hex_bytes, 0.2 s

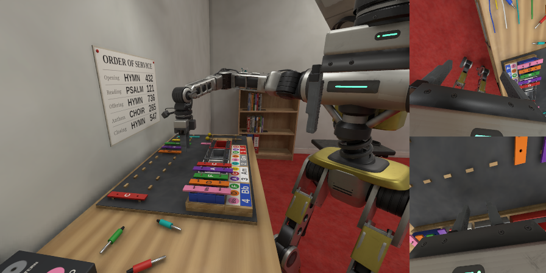R -85 257 705, 0 100 0, 17 0 98, 38. L 205 66 228, 0 100 0, -74 0 67, 110. Base. Camera 351, -1 29 96, 100 3 0

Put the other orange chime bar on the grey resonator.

9999A782C800800800A7E800800800800800800000800800800
